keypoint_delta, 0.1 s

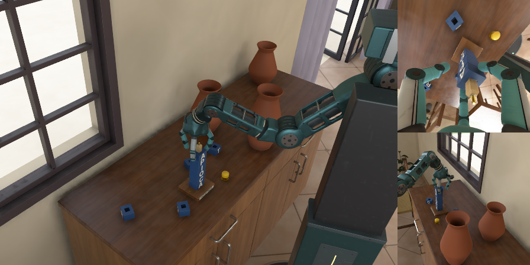R 30 904 1052, 1 100 -1, 78 -1 -63, 65, tips 0 -40 152, 36 21 152, -35 20 153. Base. Camera 1094, 3 61 79, 100 -5 0

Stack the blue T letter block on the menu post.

R500498500496501503503501497t500499500i500500500m500500500 B500500500
